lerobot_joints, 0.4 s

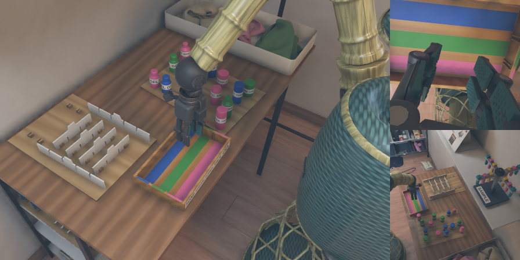R joints 157 4 30 123 -22 -41 69, 554 -13 940, 0 0 -100, -43 -90 0, 46. Torso joints 498. Camera 362 663 1726, 17 -65 -74, -96 -29 3
{"j1.pos": 157.0, "j2.pos": 4.1, "j3.pos": 29.9, "j4.pos": 123.0, "j5.pos": -22.1, "j6.pos": -40.9, "j7.pos": 69.5, "grip.pos": 41, "t1.pos": 498.4}

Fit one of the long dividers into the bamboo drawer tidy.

{"j1.pos": 149.3, "j2.pos": 5.7, "j3.pos": 26.9, "j4.pos": 111.9, "j5.pos": -25.8, "j6.pos": -45.0, "j7.pos": 62.3, "grip.pos": 41, "t1.pos": 497.4}
